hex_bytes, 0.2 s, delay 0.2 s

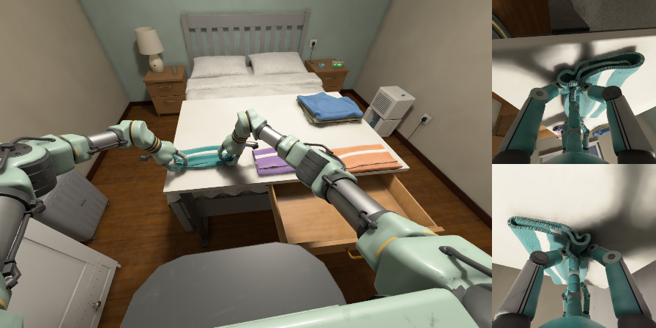R -87 580 552, -40 90 14, -34 -1 -94, 6, tips 0 -8 146, 11 10 146, -8 5 146. L -272 582 519, 35 90 25, -59 0 81, 6, tips 0 12 146, 8 -8 146, -9 -5 147. Base. Head -8 48. Camera 1434, 0 75 67, 100 0 0

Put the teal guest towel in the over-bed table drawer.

7CD7F47A3800800800C958008008008008008008008008007CA8097AA800800800C76800800800800800800800800800800800800800800
